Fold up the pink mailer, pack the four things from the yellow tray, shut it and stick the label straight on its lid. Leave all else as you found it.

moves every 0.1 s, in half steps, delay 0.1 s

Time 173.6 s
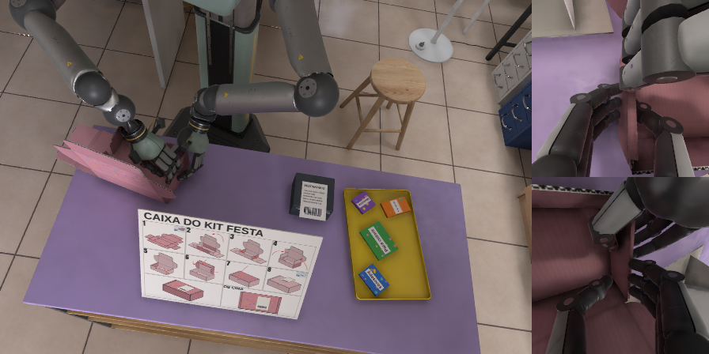C562 R455749375539588475587455478022t500479645i523521647m500519647r477519646e375677445 L464759382469575441408492538005t500518644i523496646m500495646r477495645e547663388

R499508504 L499496504500500500500
R498500502
R498490502i500492499 Lm500508497
R497482505t500498500i500495499m500502500r500502500
R484476511t500495500i500501499m500506500r500505500
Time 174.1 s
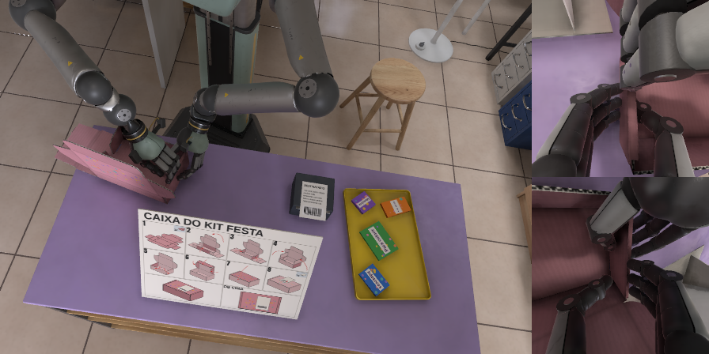C562 R455747375538589475587456477021t500479645i523516647m500518647r477519646e375676445 L464759382469575441408492538005t500518644i523496646m500496646r477495645e547663388

R469474516t500492500i500510500m500510500r500508500
R461476520498498500500t500489500i500516500m500512500r500510500
R462480524t500488500i500516500m500512500r500512500 L498498502
R464482525498494502500t500488500i500515500m500512500r500512500
R465486527495490505500t500488500i500513500m500512500r500512500
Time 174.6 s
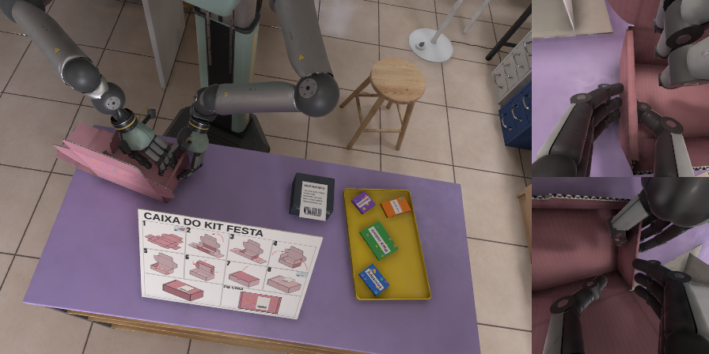C562 R446742379537589474588457479047t500467645i523530646m500532647r477532646e366673450 L464759382469575441408492538005t500518644i523496646m500496646r477495645e547663388

R463488528493488505500t500487500i500513500m500512500r500512500
R463488528495488505500t500487500i500512500m500512500r500512500
R463488528495488507500t500487500i500512500m500512500r500512500
R463488528495488507500t500487500i500512500m500512500r500512500
R463488528495488505500t500487500i500512500m500511500r500511500
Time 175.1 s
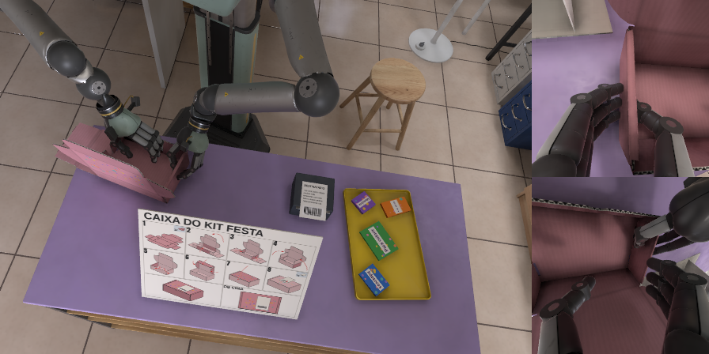C562 R437739386535590473592461491082t500450645i523549647m500550647r477550647e357671457 L464759382469575441408492538005t500518644i523496646m500496646r477495645e547663388

R465488527495488505500t500486500i500512500m500511500r500511500
R467490527491484506500t500488500i500511500m500511500r500511500e469486529
R470492526489482506500t500489500i500511500m500511500r500511500
R474494525485478505500t500489500i500511500m500509500
R478494523483474505500t500489498i500510498m500511498r500511498
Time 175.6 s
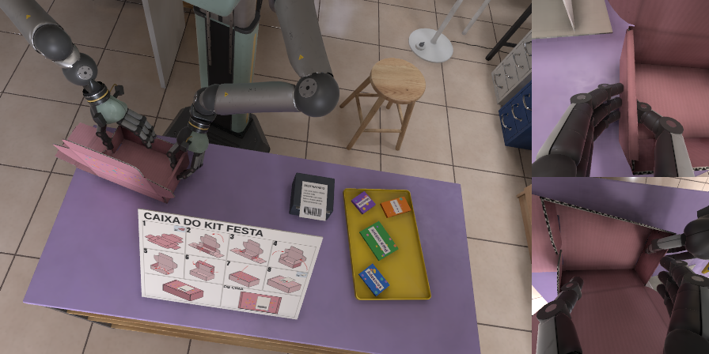C562 R428737392535589472594465505115t500434645i523566647m500566647r477566647e350668463 L464759382469575441408492538005t500518644i523496646m500496646r477495645e547663388

R478494523483474507500t500489496i500510496m500511496r500512496
R478496523485474507500t500487494i500511494m500512494r500513494
R478496523485474505500t500487492i500512493m500512493r500512493
R478496525483474505500t500487491i500512492m500512492r500512492
R478494525483474505500t500487490i500512492m500512492r500512492 Li500505498m500508496r500503499
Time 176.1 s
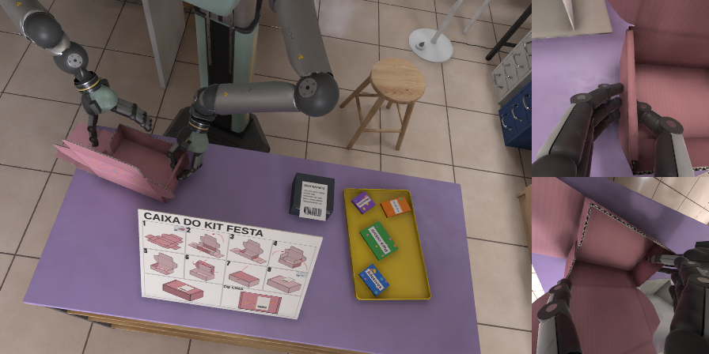C562 R422735398537587467591474533126t500417641i523583641m500583642r477582641e343668473 L464759382469575441408492538005t500518644i523496646m500496646r477495645e547663388

R478494523483476505500t500487490i500512492m500512492r500513492
R478496521483476505500t500487489i500513492m500513492r500513492
R476500521483474505500m500509494
R470506522482474501500
R464512523481474498500
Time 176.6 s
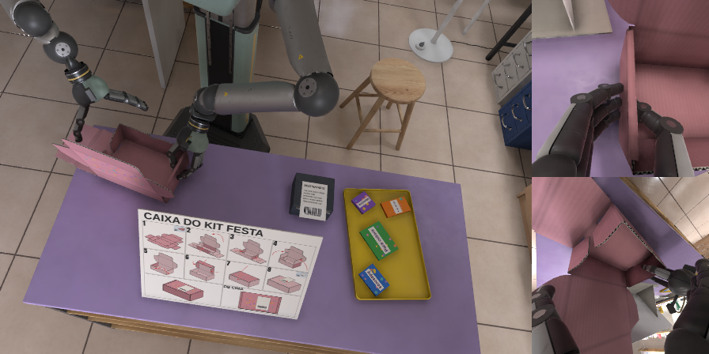C562 R416735404541583463581486557126t500400627i523601629m500601630r477601629e336667485 L464759382469575441408492538005t500518644i523496646m500496646r477495645e547663388

R462516524481474498500
R461518522483474497500
R465516521483474497500
R465518519481474498500
R469526510483474495500
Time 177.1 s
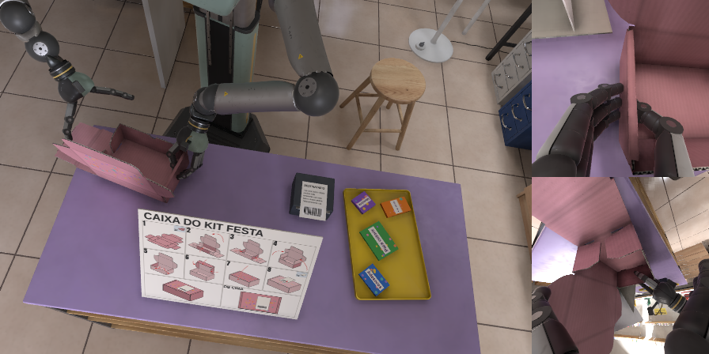C562 R405739410554575461562497578126t500398625i523603628m500602629r477603628e332668504 L464759382469575441408492538005t500518644i523496646m500496646r477495645e547663388

R476532501482474493500e501506504
R480538494484474493500
R482538489484474493500
R484542489484474493500
R485540487486478492500
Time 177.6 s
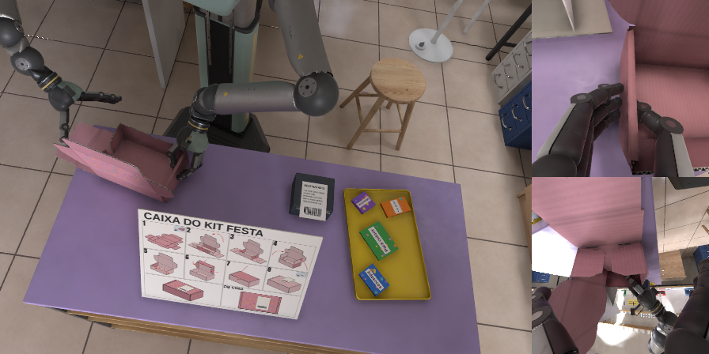C562 R400748409566566465543505590126t500398625i523603628m500602629r477603628e332671503 L464759382469575441408492538005t500518644i523496646m500496646r477495646e547663388

R494534479494486489500
R502524467503496485500
R505522462509500486500
R505520462509500486500
R504512479
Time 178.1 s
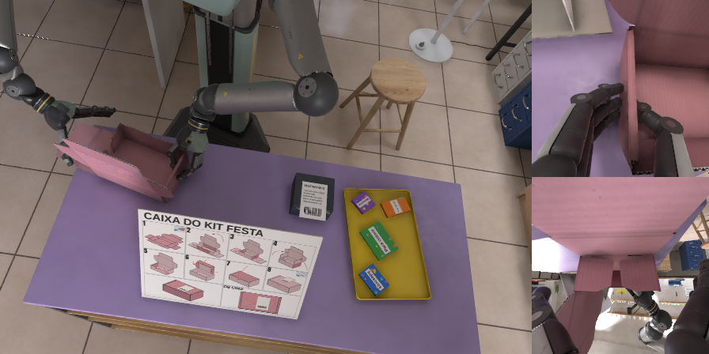C562 R398756402577557471534503594126t500398625i523603628m500602629r477603628e337677492 L464759382469575441408492538005t500518644i523496646m500496646r477495646e547663388

R503502495502500498500
hold
Lm500509495
R504500501
R524502497500502500500
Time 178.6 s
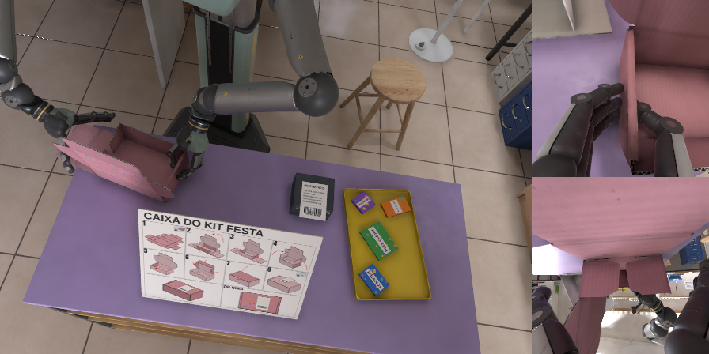C562 R398758399579555472534500594126t500398625i523603628m500602629r477603628e339679488 L464759382469575441408492538005t500518644i523496646m500496646r477495646e547663388

R546504495500504500500
R555502491
R553498488t500501501i500498501m500498501r500498501
R540498488t500505505i500494504m500494504r500494504
R525500493t500508508i500490506m500490506r500490506
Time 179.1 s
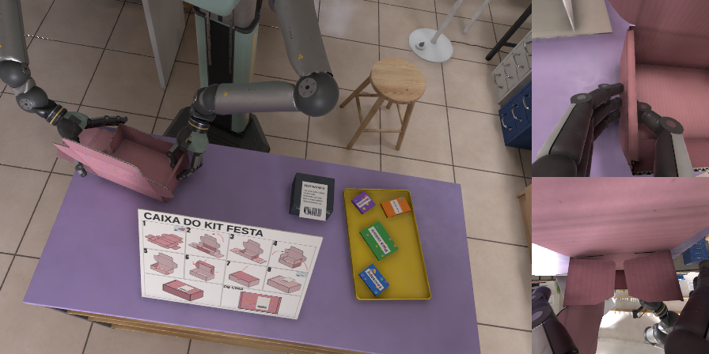C562 R410759396579554471535500594126t500398625i523601629m500601630r477601629e342682485 L464759382469575441408492538005t500518644i523496646m500496646r477495646e547663388

R512498498t500511510i500489507m500489507r500501500
R506498501t500512510i500488508m500489508
Rt500500499i500489508m500501499r500503498
R505500503t500499498i500490507r500501499
Rm500502498r500501499
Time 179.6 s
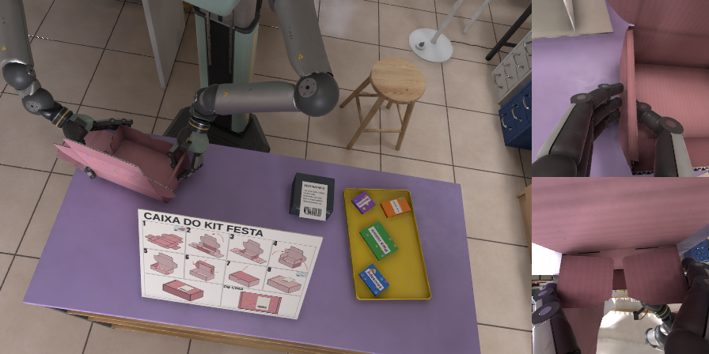C562 R412759396578555470535500594126t500404631i523586640m500594634r477601630e342683485 L464759382469575441408492538005t500518644i523496646m500496646r477495646e547663388

Rt500511507i500497500m500498501r500499501
Rt500519512i500494502m500495504r500495504
Rt500525514i500490504m500492505r500492506
Ri500489505m500492505
Rt500516509i500488505m500492505
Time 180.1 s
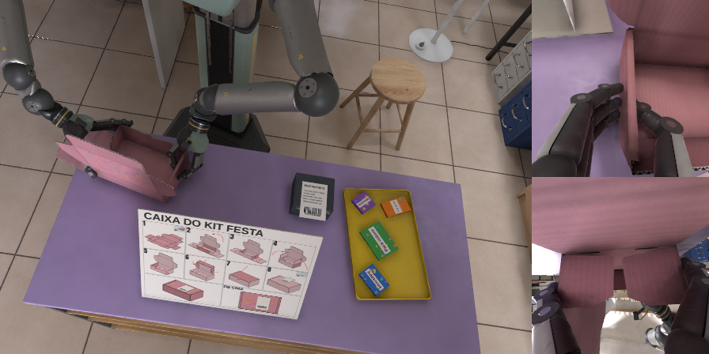C562 R412759395578554470536500593126t500411636i523584640m500593635r477598632e342683485 L464759382469575441408492538005t500518644i523496646m500496646r477495646e547663388

R505502503t500514507i500487506m500492504r500495503
Rt500514507i500486506m500493504
Rt500515507i500485506r500497502
Ri500485506
Rt500508504i500492504m500498501
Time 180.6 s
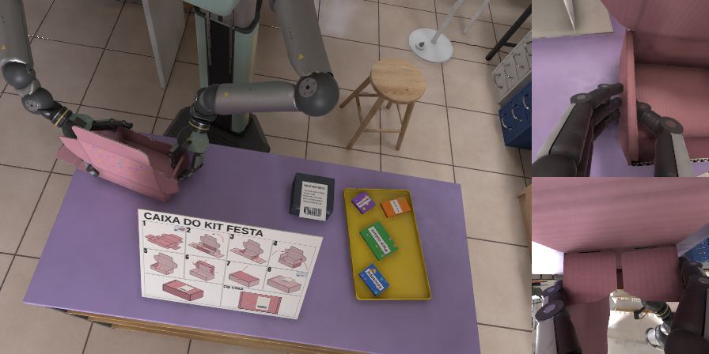C562 R411758395578554469536501593126t500416639i523582642m500586638r477592636e342683485 L464759382470575441408492538005t500518644i523496646m500496646r477495646e547663388

Rt500501500i500500501m500501499r500501499
Rt500499499i500501499m500502498
R507502505t500499499i500501499m500502498r500503498
Rt500499500i500501499m500503499
Ri500501499m500502499
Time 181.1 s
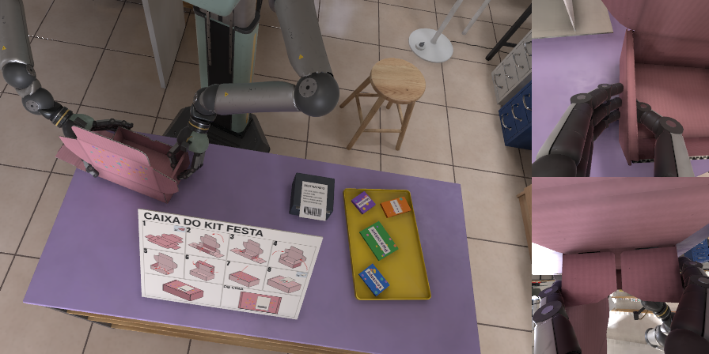C562 R412759396578555470536500593126t500413636i523583641m500588637r477594635e342683485 L464759382469575441408492538005t500518644i523496646m500496646r477495646e547663388

Rt500494497i500498502m500501501r500500499
Rt500495497i500496503m500496504r500496502
Rm500492505r500492504
Ri500494503m500489506r500490506
Ri500494503m500498501r500490506
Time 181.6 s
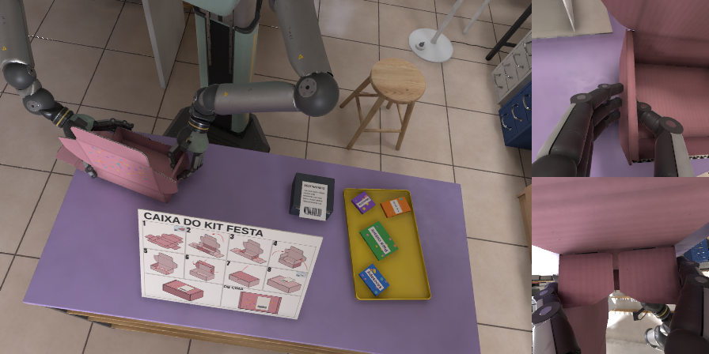C562 R412759396578554470535500594126t500407633i523581643m500585640r477589637e342683485 L464759382469575441408492538005t500518644i523496646m500496646r477495646e547663388

Rr500490507
Rt500501501i500501500r500496503
Rt500508505i500497501m500496502r500501499
Rt500516509i500492503m500492504r500497501
Rt500521511i500488504m500489505r500492503
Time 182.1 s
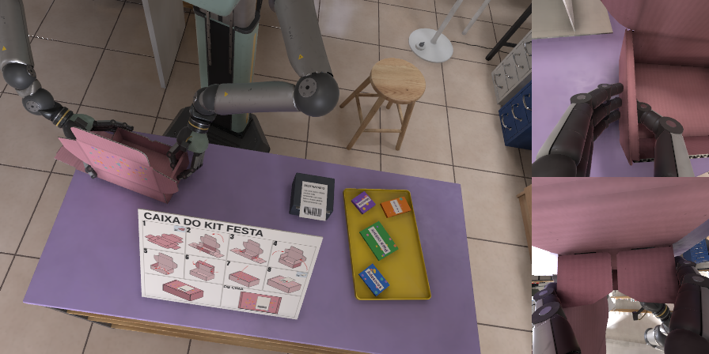C562 R412759396579554471535500594126t500408634i523578644m500583641r477584641e342683485 L464759382469575441408492538005t500518644i523496646m500496646r477495646e547663388

Ri500488504r500491503
Ri500487505m500490505r500492504
Rm500490504r500494502
Rr500495502
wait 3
R504500501
Ri500486504r500496502
hold
hold
Rt500509505i500493503m500496502r500497501
Rt500501500i500500501m500499500r500499500
Rt500499500i500501500m500501500r500501500
Rt500499500r500501500
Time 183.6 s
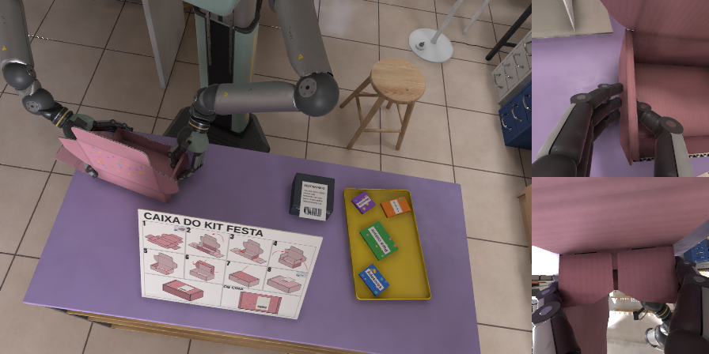C562 R412759396579554471535500594126t500409634i523578644m500581642r477580641e342683485 L464759382469575441408492538005t500518644i523496646m500496646r477495646e547663388

Rt500501500
Rt500505503i500496502r500502500
Rt500512507i500492504m500495503r500497502
Rt500519510i500487505m500490504r500491504
Rr500490504
Rt500518509i500486505m500490504r500491504
hold
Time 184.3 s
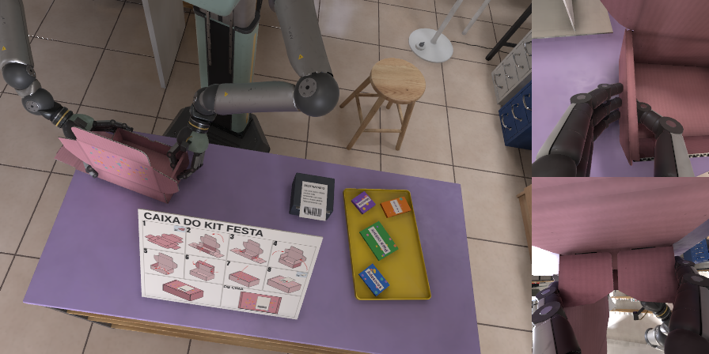C562 R412759396579555471535500594126t500410635i523577645m500580642r477580642e342683485 L464759382469575441408492538005t500518644i523496646m500496646r477495646e547663388

Rr500493503
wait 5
Rt500509505i500493503m500496502r500496502
Rt500501500i500499500m500499500r500499500
Rt500502502i500496502m500501500r500502500
Rt500511507i500491504m500496502r500497502
Rt500520510i500486505m500491504r500491504
Ri500487504
Ri500486505m500491504r500490504
Rr500492504
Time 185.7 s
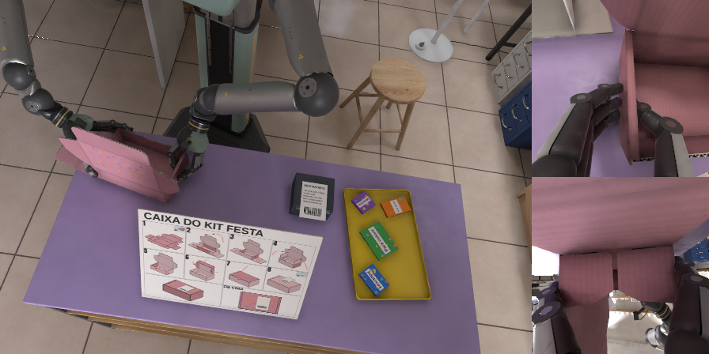C562 R412759396578555471535500594126t500411636i523577645m500580642r477580642e342683485 L464759382469575441408492538005t500518644i523496646m500496646r477495646e547663388

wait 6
L498498502t500489496i500507497m500511495r500504499
L496500503t500486495i500509496m500513494r500506498
L494500503t500485495
L493500503t500485494m500513493
Lt500486494i500510495m500514493r500507497
L495498505
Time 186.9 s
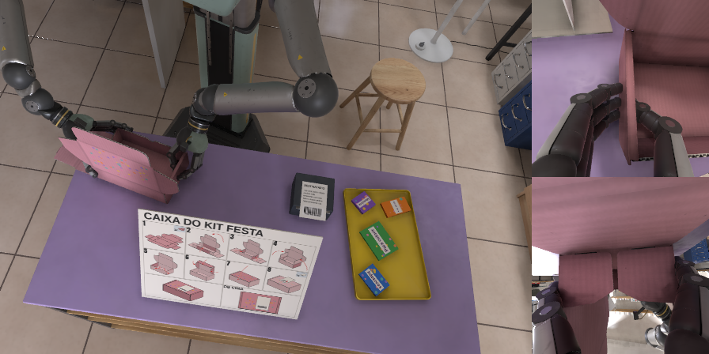C562 R412759396578555471535499593126t500411635i523577645m500579642r477580643e342683485 L464759382470575441408492538004t500517644i523495646m500495646r477495646e546663388

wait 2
Rt500509505i500493503m500496502r500496502
Rt500500501i500500501m500500501r500500501
Rt500499500i500501500m500501500r500501500
Rt500500499m500500499r500500499
Rt500501500i500500499m500500499r500500499
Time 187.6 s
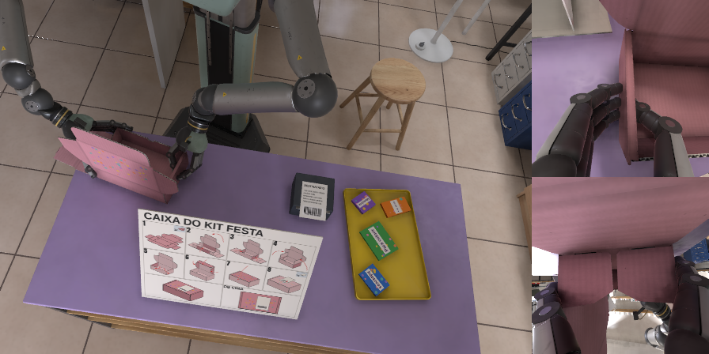C562 R412759396579555471535499594126t500408634i523579645m500582642r477582642e342683485 L464759382470575441408492538004t500517644i523495646m500495646r477495646e546664388

hold
R504498501t500496496i500505496m500505496r500505496
Rt500491492i500511492m500515491r500515491
Rt500489490i500516489m500516490
Rt500491493i500515490m500511494
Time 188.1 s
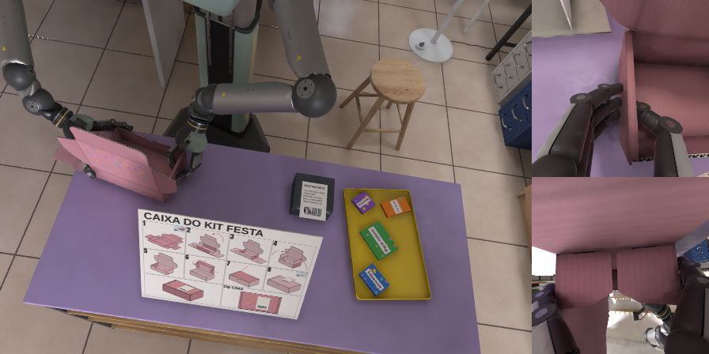C562 R412759396579554471535500594126t500403629i523586639m500591635r477591636e342683485 L463759383469575441408492538004t500518644i523496646m500496646r477496646e546664388

Rt500496497i500509494m500504498
Rt500499500 Li500508496m500513493
Rt500501501i500502499
Rt500502502
R499498504t500503502
Rt500503503
R496498503
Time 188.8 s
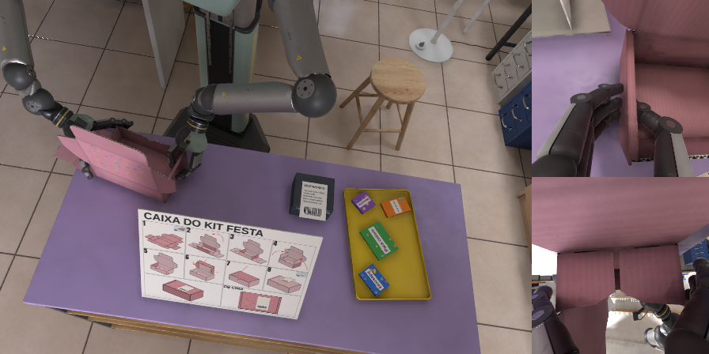C562 R412759396578555471535500594126t500399627i523598631m500598632r477597632e342683485 L463759383469575441408492538004t500518644i523496646m500496646r477496646e546664388

R494498503
R483496507
R466492515
R460488522498500502500t500505504i500496502m500497502r500497502
R465484529494498509500t500508506i500492504m500493504r500493504
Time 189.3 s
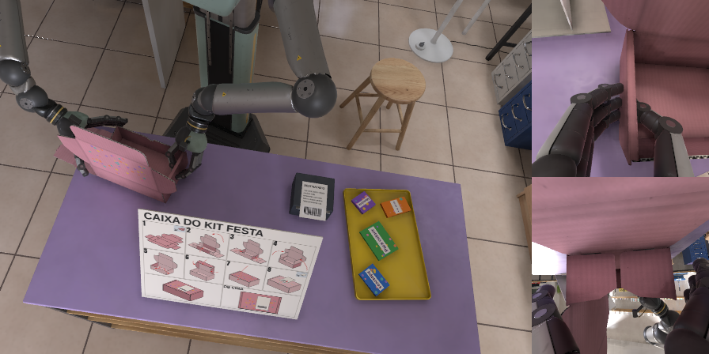C562 R406758398578555471535500594126t500401629i523598632m500598632r477597632e341682487 L463759382469575441408492538004t500518644i523496646m500496646r477496646e546664388

R474480534492498512500t500511508i500490506m500490506r500490506
R476478535492498514500t500512509i500490507m500489507r500489507
R484476532496500513500t500511508i500489508m500490507r500490507
R493470526502508512500t500510507i500489507m500489507r500489507
R502464522508516509500t500511507i500489507m500489507r500489507
